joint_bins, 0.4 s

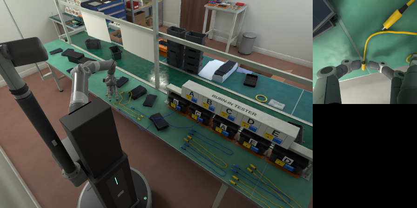R joints 31 71 -39 58 -103 -90 -23, 545 -477 767, 5 24 -97, -93 37 4, 16, tips 0 -21 158, 30 125 157, 0 19 160, -30 123 158. Torso joints 705. Base. Camera -714 204 1868, 52 -53 -68, -73 -68 -3

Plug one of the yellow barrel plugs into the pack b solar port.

129 132 129 126 129 131 127 29 128 128 128 128 128 128 128 128 128 128 128 128 128 128 128 128
